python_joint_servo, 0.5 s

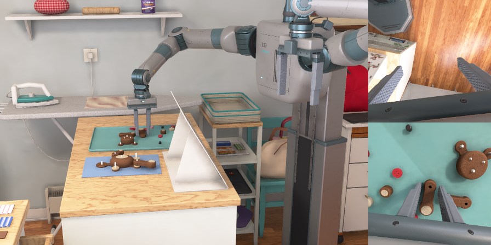R joints 78 79 -103 109 -101 67 -43, 456 -518 27, 0 0 -100, 96 -26 0, 40. L joints -5 113 23 120 -62 93 -144, 407 455 398, 0 0 -100, 0 100 0, 128. Torso joints 800. Base. Camera 1360 1517 736, -46 -84 -29, -87 48 -1
right.servo_j([1.358, 1.387, -1.804, 1.903, -1.762, 1.162, -0.744])
right.gripper.move(0.040)
left.servo_j([-0.089, 1.965, 0.396, 2.094, -1.083, 1.615, -2.510])
left.gripper.move(0.128)
torso.move(0.800)
base.move(0.000, 0.000, 0.000)

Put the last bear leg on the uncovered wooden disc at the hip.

right.servo_j([1.344, 1.378, -1.808, 1.895, -1.771, 1.144, -0.738])
